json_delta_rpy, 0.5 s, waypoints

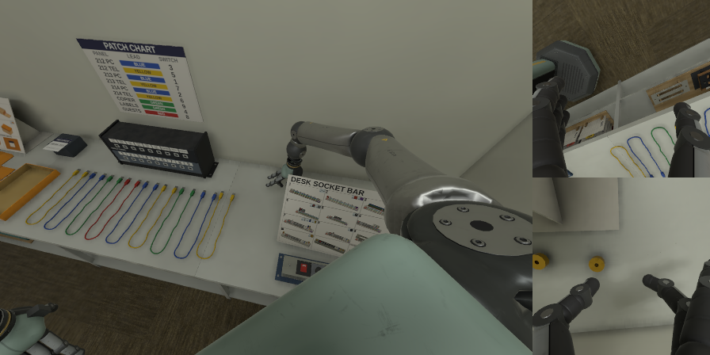R 579 -428 70, 2 3 -100, 67 75 4, 52, tips 0 -36 145, 23 98 133, 0 34 147, -23 100 132. L 400 381 211, -1 -1 -100, 96 26 -1, 126, tips 0 76 145, 23 -74 147, 0 -74 147, -23 -74 147. Base. Head -30 50. Camera 122 -40 838, 56 -32 -77, -50 -87 0

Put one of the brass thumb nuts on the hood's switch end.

{"right": {"position": {"x": -14.7, "y": -15.8, "z": -18.3}, "thumb": {"thumb_x": 0.0, "thumb_y": 0.7, "thumb_z": -0.1}, "index": {"index_x": 0.0, "index_y": 2.1, "index_z": -1.7}, "middle": {"middle_x": 0.0, "middle_y": 0.8, "middle_z": 0.1}, "ring": {"ring_x": 0.0, "ring_y": 2.6, "ring_z": -2.5}}, "left": {"position": {"x": 1.4, "y": 0.7, "z": -0.9}, "rotation": {"roll": 0.0, "pitch": 0.1, "yaw": 0.0}, "index": {"index_x": 0.0, "index_y": -0.1, "index_z": 0.0}, "middle": {"middle_x": 0.0, "middle_y": -0.1, "middle_z": 0.0}, "ring": {"ring_x": 0.0, "ring_y": -0.1, "ring_z": 0.0}}, "base": {"forward": -0.1, "left": -0.1, "turn_left": 0.0}}
